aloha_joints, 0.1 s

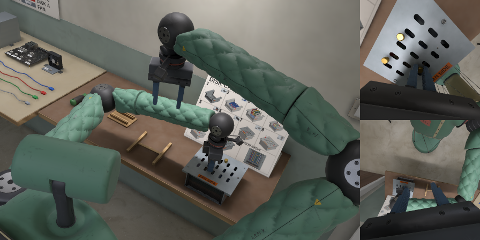R joints 150 31 -96 112 -34 95 -127, 430 -4 482, 0 0 -100, -47 88 0, 54. L joints 90 20 -79 107 93 -101 -155, 667 -92 95, 0 0 -100, -88 -48 0, 13. Torso joints 508. Base. Camera -243 -410 1034, 70 37 -61, 55 -82 13
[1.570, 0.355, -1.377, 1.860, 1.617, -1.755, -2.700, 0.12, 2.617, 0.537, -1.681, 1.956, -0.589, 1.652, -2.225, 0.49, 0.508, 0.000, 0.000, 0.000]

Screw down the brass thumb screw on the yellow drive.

[1.571, 0.354, -1.376, 1.860, 1.618, -1.756, -2.699, 0.25, 2.617, 0.537, -1.680, 1.956, -0.588, 1.652, -2.225, 0.49, 0.508, 0.000, 0.000, 0.000]
